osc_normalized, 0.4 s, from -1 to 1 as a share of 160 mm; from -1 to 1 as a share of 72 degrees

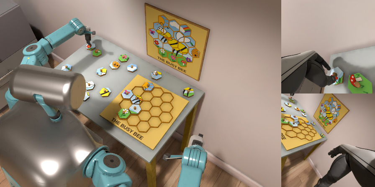R 379 -404 192, 0 0 -100, 97 26 0, 96, tips 15 -12 123, 21 106 124, 4 106 125. L 696 517 62, -1 -1 -100, -78 -63 1, 12, tips 15 -28 124, 15 -66 125, 7 -44 74. Base. Camera -13 -525 1104, 44 40 -80, 62 -78 -5

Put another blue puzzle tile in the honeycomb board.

[0.000, 0.000, 0.000, 0.000, 0.000, 0.000, -1.00, 0.000, 0.000, 0.000, 0.000, 0.000, 0.000, 0.000, 0.000, 0.000, 0.013, 0.031, -0.038, 0.004, -0.001, 0.003, 0.73, 0.000, 0.000, 0.000, 0.000, 0.000, 0.000, 0.000, 0.000, 0.000, 0.000, 0.000, 0.000]
